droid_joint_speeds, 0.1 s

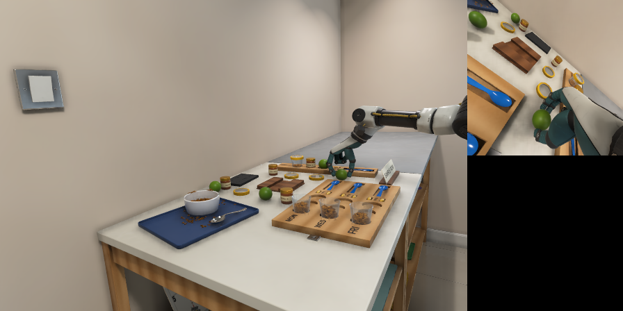R joints 30 53 55 57 -58 -20, 481 -665 28, 0 0 -100, 98 -18 0, 37, tips 15 19 125, 24 71 125, 6 71 125, -10 40 66, -22 39 59. Torso joints 334. Base. Camera 345 428 316, 46 -87 -18, -89 -45 -7

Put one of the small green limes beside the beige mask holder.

[-0.06, 0.03, 0.12, 0.00, -0.03, 0.09, 0.78, 0.000, 0.000, 0.000, 0.000, 0.000, 0.000, 0.000, 0.000, 0.000, 0.000, 0.000, 0.000, -0.001, 0.012, -0.004, 0.000, 0.000, 0.000, 0.00]
